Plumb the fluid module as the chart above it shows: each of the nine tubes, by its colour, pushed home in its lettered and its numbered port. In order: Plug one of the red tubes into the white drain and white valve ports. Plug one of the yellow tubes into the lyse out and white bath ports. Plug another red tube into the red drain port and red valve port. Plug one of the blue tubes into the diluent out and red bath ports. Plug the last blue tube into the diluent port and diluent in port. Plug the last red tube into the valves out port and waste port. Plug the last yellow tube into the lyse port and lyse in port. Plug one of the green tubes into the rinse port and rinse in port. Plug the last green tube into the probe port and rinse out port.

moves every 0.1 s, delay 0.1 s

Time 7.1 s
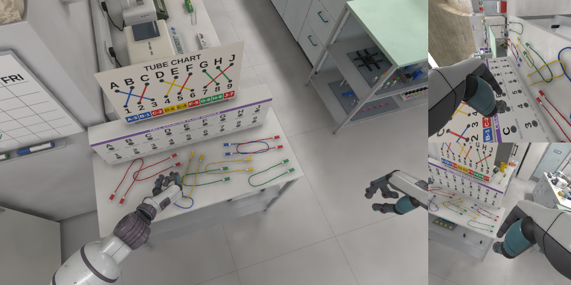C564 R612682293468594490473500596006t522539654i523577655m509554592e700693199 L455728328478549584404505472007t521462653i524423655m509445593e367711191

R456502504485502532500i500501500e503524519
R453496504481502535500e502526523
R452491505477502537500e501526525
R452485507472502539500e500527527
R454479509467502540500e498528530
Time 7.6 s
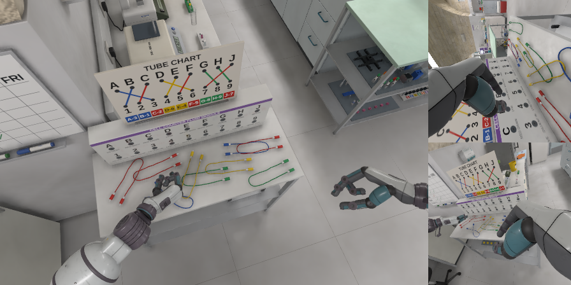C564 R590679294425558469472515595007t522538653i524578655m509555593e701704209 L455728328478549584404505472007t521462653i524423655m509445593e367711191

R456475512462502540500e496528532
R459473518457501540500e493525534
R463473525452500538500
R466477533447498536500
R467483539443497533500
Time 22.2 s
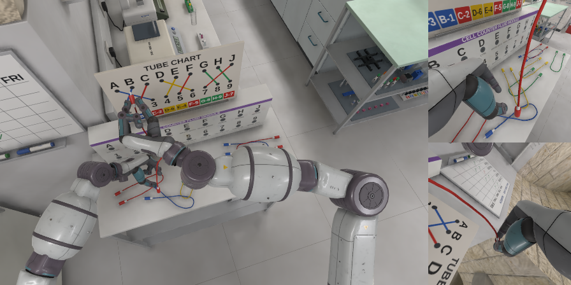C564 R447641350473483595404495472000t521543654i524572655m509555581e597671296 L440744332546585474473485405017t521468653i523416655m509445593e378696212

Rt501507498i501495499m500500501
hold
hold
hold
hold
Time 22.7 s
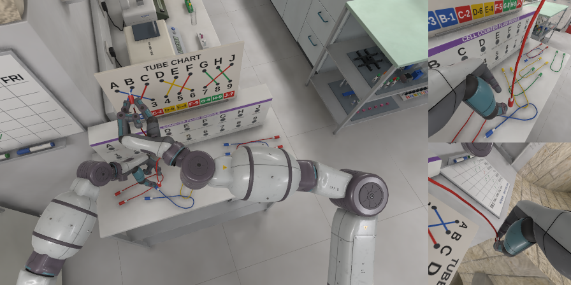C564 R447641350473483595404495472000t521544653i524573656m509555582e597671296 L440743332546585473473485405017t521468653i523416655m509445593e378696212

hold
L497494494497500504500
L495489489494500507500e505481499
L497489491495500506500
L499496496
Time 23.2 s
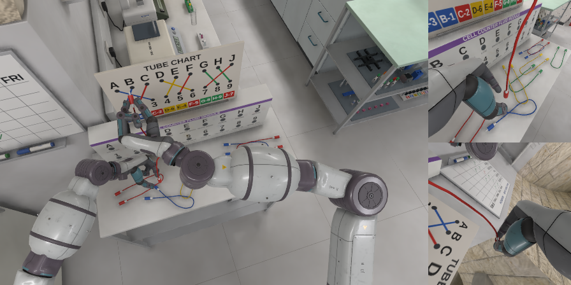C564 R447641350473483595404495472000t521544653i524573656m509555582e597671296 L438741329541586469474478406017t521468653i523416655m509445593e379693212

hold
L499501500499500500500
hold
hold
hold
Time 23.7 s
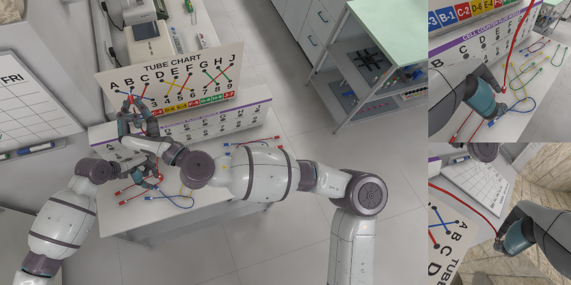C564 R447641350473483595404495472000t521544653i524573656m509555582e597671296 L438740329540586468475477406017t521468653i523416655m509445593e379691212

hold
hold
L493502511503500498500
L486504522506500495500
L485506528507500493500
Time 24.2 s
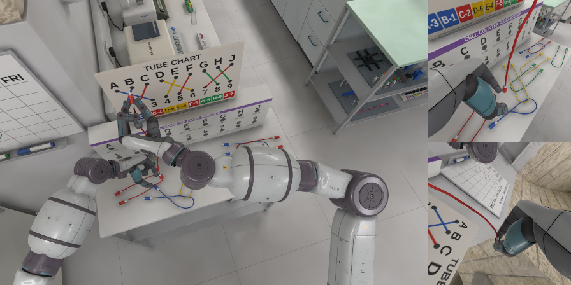C564 R447641350473483595404495472000t521544653i524573656m509555582e597671296 L436741333542586471474481405017t521468653i523416655m509445593e379694213

L491505526507500493500e502514511
L505503513
L516500500
L516498495501500500500
hold
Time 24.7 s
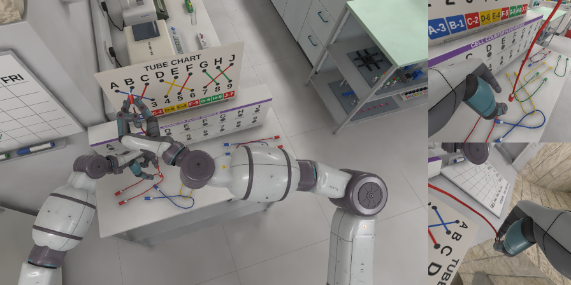C564 R447641350473483595404495472000t521544653i524573656m509555582e597671296 L439742338548585476472489405017t521468653i523416655m509445593e380697216

hold
L499502500
hold
Lt500499500i500502500
L508499499503500503500t500496500i501505500
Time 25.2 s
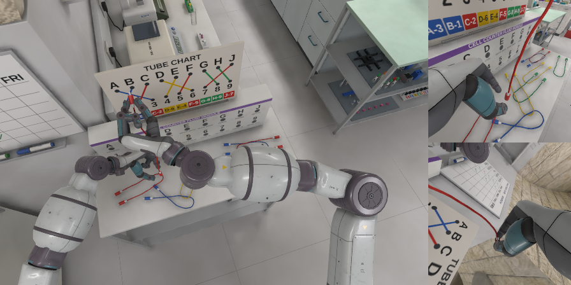C564 R447641350473483595404495472000t521544653i524573656m509555582e597671296 L439742338548585477473489404017t521468653i523416655m509445593e380697216

L517499498506500506500t500495500i501506500
L517499498506500506500i501506500
L509499498t500496500i501506500
L502500499501500501500t500496500i501506500
Lt500496500i501506500
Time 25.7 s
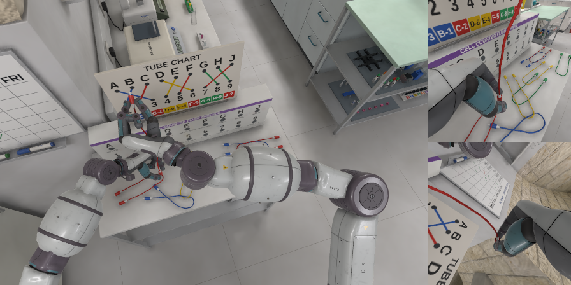C564 R447641350473483595404495472000t521544653i524573656m509555582e597671296 L444742338542589482473494404006t522462653i524425655m509445593e379695214

Lt500496500i500506500
Lt499496500i500506500
Lt500499500i500503499
Lt501495498i501506497m500500498
Lt502491497i502509496m500501496
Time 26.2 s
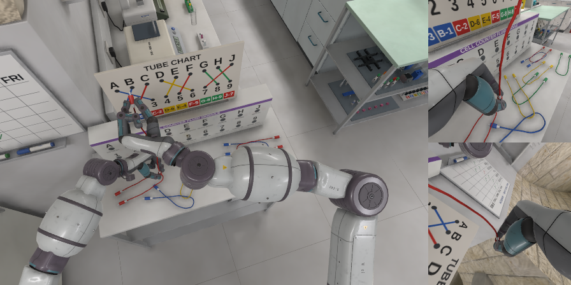C564 R447641350473483595404495472000t521544653i524573656m509555582e597671296 L444742338542589482473494404002t521460653i524430655m509445593e379695214

Lt502489497i502510497
Lt501490497m500500496
Lt500496499i500504499m500499500
Lt500501500i500500499m500499502
Li500499499m500500503
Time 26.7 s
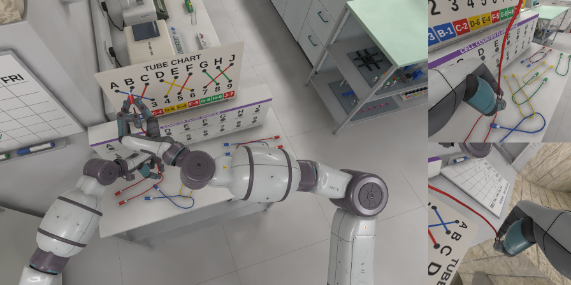C564 R447641350473483595404495472000t521544653i524573656m509555582e597671296 L444742338542589482473494404001t521459653i525430655m509445589e379695214

Lt500501500
Lt500501500i499499500
Lt500502500i499499500
Lt500506500i499494500
Lt500509500i498489500m500500501
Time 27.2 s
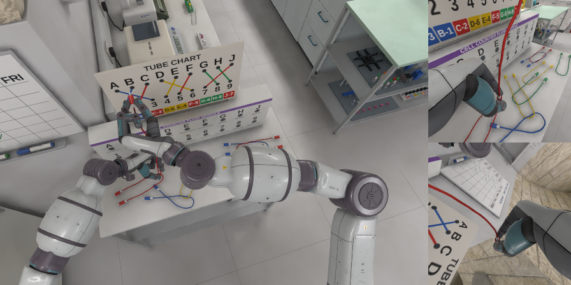C564 R447641350473483595404495472000t521544653i524573656m509555582e597671296 L444742338542589482473494404006t521463653i524427654m509446591e379695214

Li498489500
Lt500503500i499493500m500500501
Lm500500501
hold
L498500502
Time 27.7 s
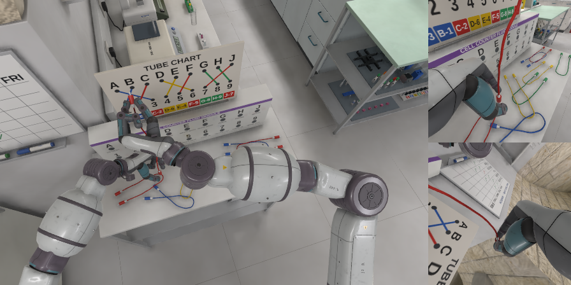C564 R447641350473483595404495472000t521544653i524573656m509555582e597671296 L444742338542589482473494404018t521469653i523416654m509446593e379695214

L495499503
L490499505e501499501
L484499506e501500502
L484499505e501499502
L488500503e500502501
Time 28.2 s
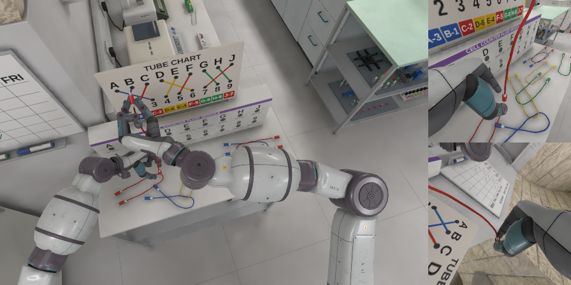C564 R447641350473483595404495472000t521544653i524573656m509555582e597671296 L438742340542589482473494404018t521469653i523416654m509446593e380695215

L495499502
hold
hold
hold
hold
L502499499502500500500
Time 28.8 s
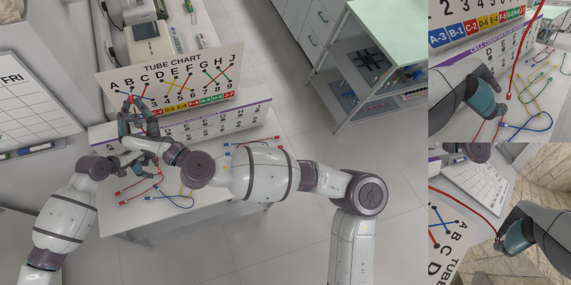C564 R447641350473483595404495472000t521544653i524573656m509555582e597671296 L437741341542589482473494404018t521469653i523416654m509446593e380695215

L504498498503500500500
L503498498503500500500
L502499499
hold
hold
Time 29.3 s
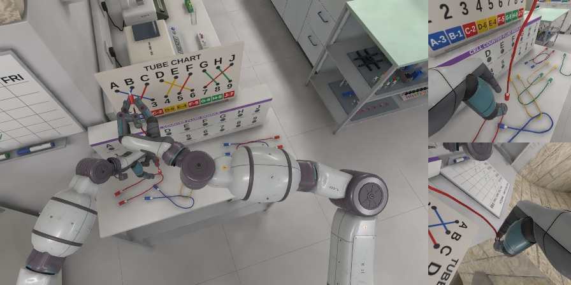C564 R447641350473483595404495472000t521544653i524573656m509555582e597671296 L438741340542590485473497404018t521469653i523416654m509446593e379696213

hold
hold
L509501499499500501500t500497500i500502500
L517502499498500502500t500495500i500504500
L516502500
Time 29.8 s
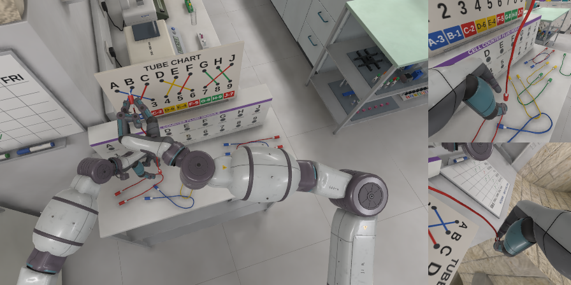C564 R447641350473483595404495472000t521544653i524573656m509555582e597671296 L440741340541590485473496404016t521468653i523417655m509446593e379696214

Lt500496500i500504500
Ri501493498 Lt500497500i500504500
Lt500497500i500504500
Lt500497500i500504500
Lt500496500i500504500
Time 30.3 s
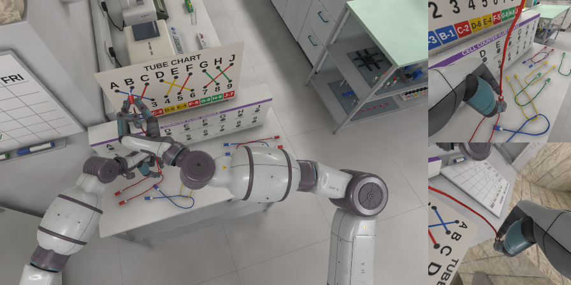C564 R447641350473483595404495472000t521544653i524573656m509555582e597671296 L443742340540590484473495404007t521462653i524423655m509446593e380694215

Li501504500
Lt500496500i501504500
Lt500496500i501505500
Lt500498499i500502499
R502501500 L500500500501500500500t501495498i501506498m500500497
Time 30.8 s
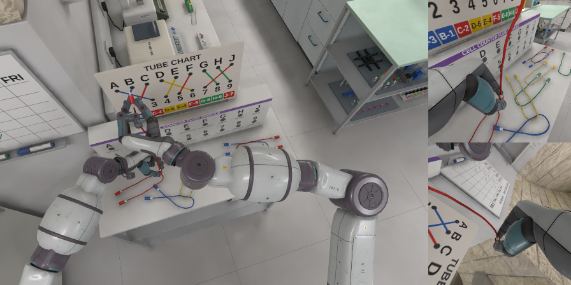C564 R447641350473483595404495472000t521544653i524573656m509555582e597671296 L443742340540590484473495404001t521458653i524427655m509446593e380695215

R510509500498499500500 L499499499503502503500t501491497i501509497m500501496
R520519499496499499500 L498499497506504506500i501509497e498495494
R530529499494500498500 L497498496509507509500t501490498i501509497m500500496
R536534499492500498500i501493498 L496498495512508511500m500500496
R538538499491500497500e540512496 L496498495513509511500m500500496
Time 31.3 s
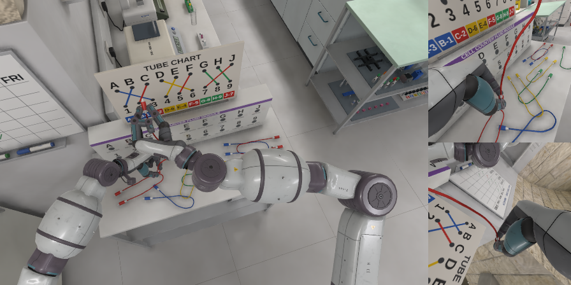C564 R456650350473489596404495472000t521544653i524573656m509555582e604673296 L441741339531595490467501406000t522457653i524428655m509446587e379693213

R538538499491499497500i501492497m500500499e541510493 L496499495513509511500t501491497m500500496
R536539500491499497500t501508498i501491497m500500498e539510492 L499501496513510512500e496497489
R534542502491500497500t501510497i501490497e535512493 L504503499514510513500i502510497m500500496
R529545506491500497500t501511497i502489497m500500498e529514495 L514508504515511514500
R524547510490500497500t501512496i502488496e523513496 L522512508516511515500m500499497
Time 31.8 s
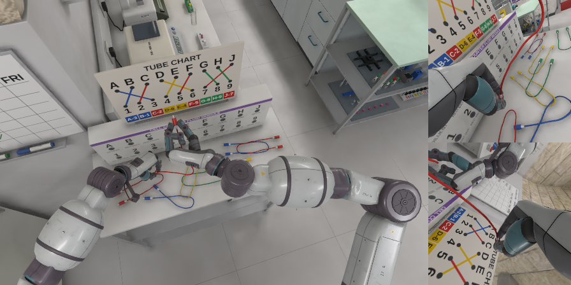C564 R475674350471506596404495472000t521544653i524572655m509555580e627682293 L441742339508599514448516416000t522457653i525428655m509446581e377692207

R520548512490500497500t501513496e521512496 L528516512516512515500
R519548512490500497500t501511497e517513497 L530517513517512516500
R519549512490499497500t501507498i501493498 L531517513517512516500
R519549513489499497500t501506499i501494499m500500501 L531517512518512515500
R519548513490500497500 L531517512517513515500
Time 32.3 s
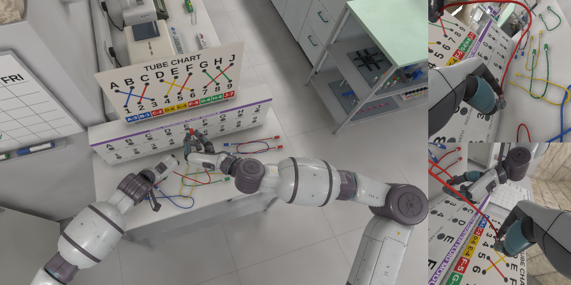C564 R485699356471524593404494471000t521544653i524573655m509555579e636690292 L455750347487590543427520435000t522457653i525428655m509445579e381691214

R518549512490500496500t501507498i501493498m500500502 L530519512517513516500
R518549512490499496500t501506498i501494498e510505496 L530518513518513516500
R519549513490499497500t501507498i501493498e510502495 L529519513518512515500
R519548513490500497500e509503496 L529518513518512515500
R518548514490500497500t501506498e505504498 L527518515517512515500
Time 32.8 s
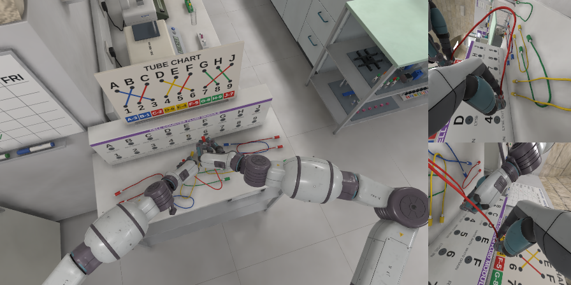C564 R495725362472540587404495472000t521544653i524573656m509555581e642694290 L470759354478567570410514458000t522457653i525428655m509445579e384700224

R511541523491500497500t501507498e496495501 L520515524515511513500
R504532533493500498500t502506498i501494498 L511512534512508510500
R497518535496500498500i501493498 L501507536508505506500
R494510530498500499500t501508498i501492497 L496504531
R495501517t501507498i501494498 L495499518501501501500
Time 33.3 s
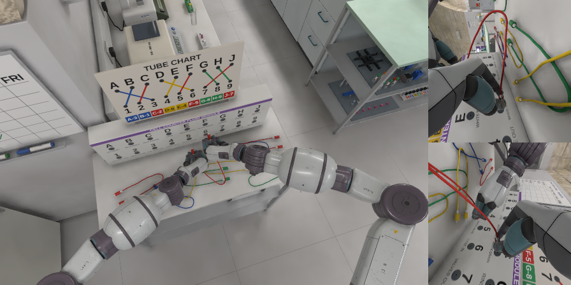C564 R497740376473550582404495472000t521543653i524572655m509555581e636689292 L475764370478551584404506472000t522457653i525428655m509445579e390709234

R499499506 L498498506
hold
hold
Rt501506499
R499501500
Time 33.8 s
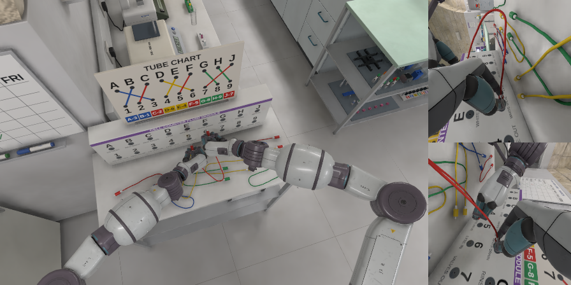C564 R497739377473550582404495472000t521544653i524573655m509555581e634688292 L475763371478550584404505472000t522457653i525428655m509445579e391708235

hold
hold
R499499507498500499500e492490500 L497500507501500500500
R498498514497500499500t501508498i501493498e485484501 L494501514502500500500t502487496i501513495m500499499
R496497517t501509498i501492498m500500499e486488502 L493502516i502514495
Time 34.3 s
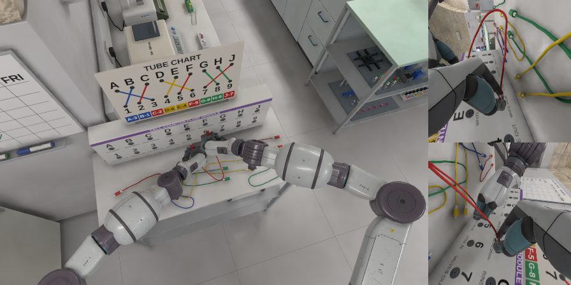C564 R496739380473552581404495472000t521544653i524572655m509555581e631685292 L474763374478549584404505472000t522457653i524428655m509445579e391709236

R496499513t501508498e492501504 L494500513t503486496
R498500509e497510505 L497499509
R500500506m500500499e499510504 L499499506
R498500504e500509503 L501500505
R496500503e499511504 L501501504
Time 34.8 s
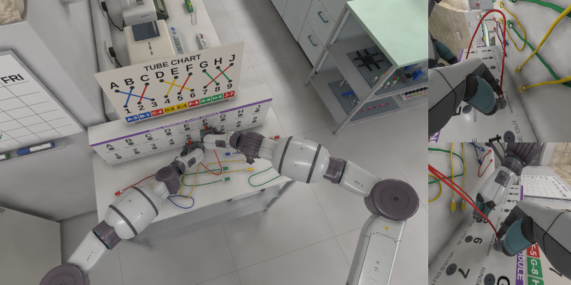C564 R495739384473552581404495472000t521544653i524573655m509556580e629688294 L472763379478549585404506472000t522457653i525428654m509444579e393708238

R497501503e500512504 L499501504
R500501504t501509497i501491497m500500499e501511503 L498502503
Rt500511496i501489496e501508502 L498501503
Rt501512496i502488496
Rt501513496i502486496
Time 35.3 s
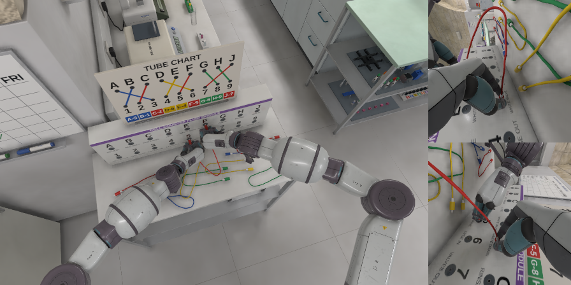C564 R495739385473552581404495472000t522544653i524572655m509556579e630692295 L472763379478549585404506472000t523457653i525428654m509444579e394708239

Rt501515495i503485495
Ri503484494
hold
hold
hold
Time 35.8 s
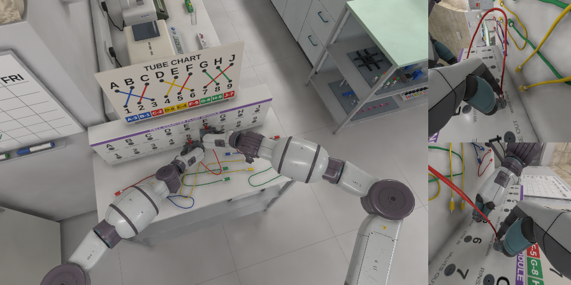C564 R495739385473552581404495472000t522544653i525572655m509555579e630692295 L472763379478549585404506472000t523457653i525428654m509444579e394708239

hold
R500501504t501518494i502483494 L498502504t500484495i502516494
R500502505t501520493i502481493 L498503505t501482494i503518493
R500502507 L497503506
R499503508t502520493 L496503507
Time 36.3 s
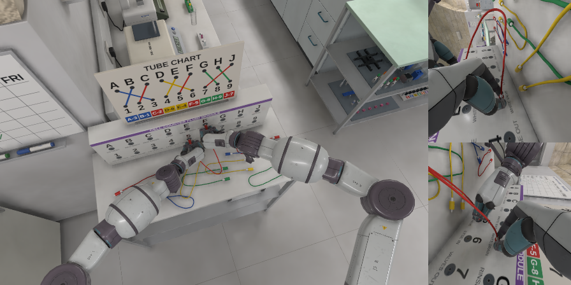C564 R495739385473552581404495472000t521545653i524572655m509555579e630692295 L472763379478549585404506472000t523457653i525429654m509444579e394708239

hold
hold
L497503506
hold
hold
hold
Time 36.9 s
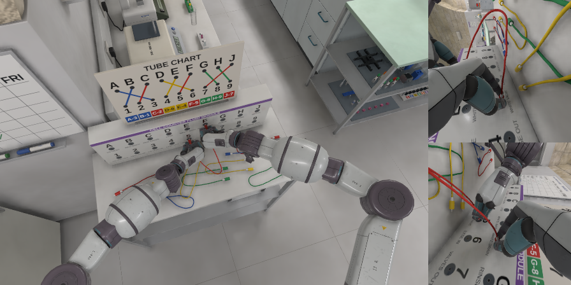C564 R495739385473552581404495472000t521545653i524572655m509555579e630693296 L472763380478549585404506472000t523457653i525429654m509444579e394708239

R499503508 L496503508
R498503509t502525491i504474490 L496503509t501476491i503524490
R498504511t502527490i505473489 L495504510t501474490i504525489
R498504512t502527489 L495504511
hold
hold
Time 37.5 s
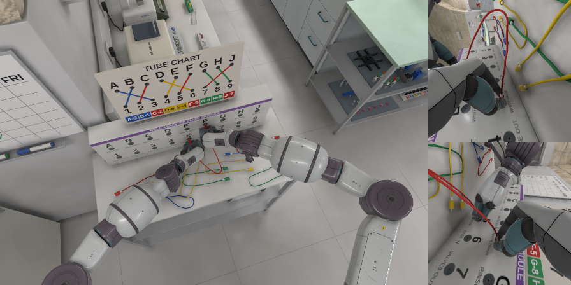C564 R494739386473552581404495472000t522545653i524572655m509555579e629693296 L472763380479549585404506472000t523456652i524429654m509444579e395707240

hold
hold
hold
R499503507500500500500t502516495i503483494 L496503507t500484495i502516494
R500502504t500503499i500497499 L498502504t500497499i500503499
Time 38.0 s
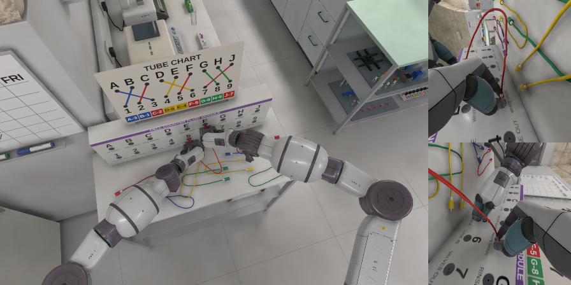C564 R494739386473553581404495472000t522545653i524572655m509555579e629693296 L472763380478549585404506472000t523456652i524429654m509444579e395707240

R500501502t500499500i500501500 L499502503t500501500i500499500
R500501501 L500501502
R500503498504501501500t500499500 L501502498503500501500t500501500
R500504493508500502500i500501500e510516500 L502503493506500502500i500499500
R500505490511500503500t500496500i499503500e517539502 L502504490509499503500
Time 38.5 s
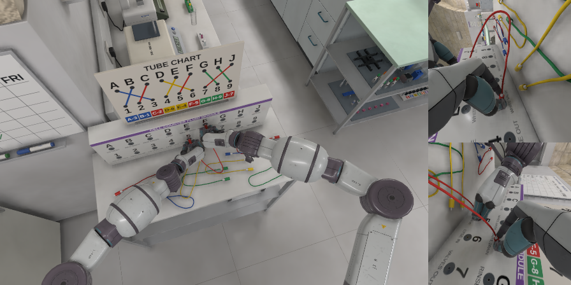C564 R494739385473548583404495472001t522543653i524574655m509555579e631694296 L473764380478546586404505472003t523459653i524426655m509444579e392713239

R501506490512500504500 L503503490510499503500
R502505492512500505500 L503503491509499503500
L502501495506500502500m500500501
Rm500500502 Lt499501500i500499500m500499504
R500497499501500500500m500499509 Lt499502500i500498500m500502508
